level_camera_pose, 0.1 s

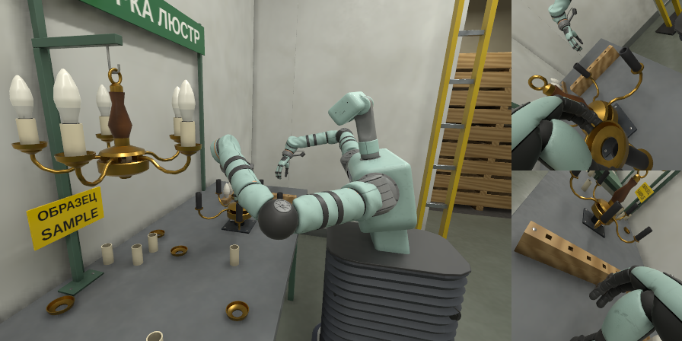R 162 378 1419, 0 100 0, -71 0 -71, 46, tips 13 10 105, 20 68 105, 5 68 106. L -53 299 849, 1 100 0, -20 0 -98, 51, tips 13 -7 104, 20 -72 106, 6 -71 105. Base. Camera 498, 0 24 97, 100 -2 0
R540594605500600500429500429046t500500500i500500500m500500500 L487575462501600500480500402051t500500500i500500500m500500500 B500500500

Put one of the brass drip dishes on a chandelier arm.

Rt500499500 L487575463501600500480500402036t501490499i499506500m500505499
